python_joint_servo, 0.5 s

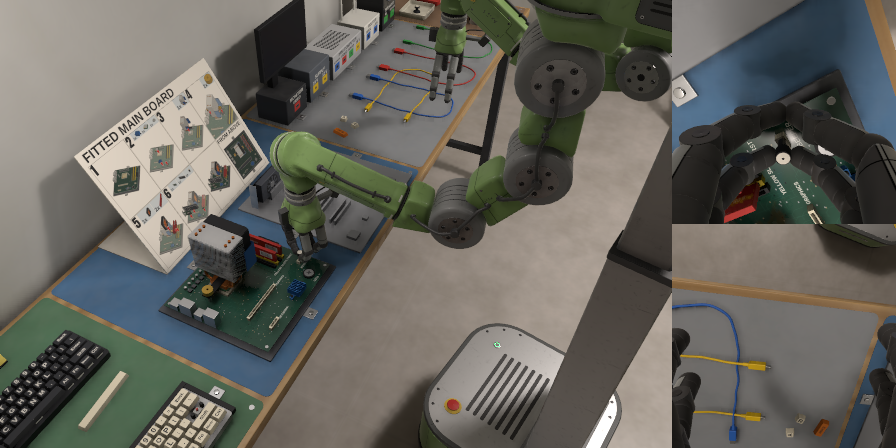R joints 6 -18 77 58 112 157 -4, 479 -236 160, 0 0 -100, -34 94 0, 126, tips 18 -74 147, 18 74 147, -18 74 147, -18 -74 147. L joints 22 -3 29 83 127 142 85, 452 337 40, 0 -4 -100, -95 31 -1, 0, tips 18 7 146, 18 -6 146, -18 -12 147, -18 12 147. Torso joints 747. Base. Camera -148 957 930, 46 -56 -69, -78 -63 -2
right.servo_j([0.097, -0.320, 1.336, 1.011, 1.953, 2.742, -0.064])
right.gripper.move(0.126)
right.move_thumb(0.018, -0.074, 0.147)
right.move_index(0.018, 0.074, 0.147)
right.move_middle(-0.018, 0.074, 0.147)
right.move_ring(-0.018, -0.074, 0.147)
left.servo_j([0.382, -0.047, 0.505, 1.453, 2.208, 2.481, 1.489])
left.gripper.move(0.000)
left.move_thumb(0.018, 0.007, 0.146)
left.move_index(0.018, -0.006, 0.146)
left.move_middle(-0.018, -0.012, 0.147)
left.move_ring(-0.018, 0.012, 0.147)
torso.move(0.747)
base.move(0.000, 0.000, 0.000)

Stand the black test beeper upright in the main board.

right.servo_j([0.096, -0.317, 1.335, 1.009, 1.953, 2.741, -0.063])
left.servo_j([0.382, -0.041, 0.483, 1.453, 2.231, 2.452, 1.510])
left.move_thumb(0.018, 0.005, 0.145)
left.move_index(0.018, -0.003, 0.145)
left.move_middle(-0.018, -0.006, 0.145)
left.move_ring(-0.018, 0.006, 0.145)
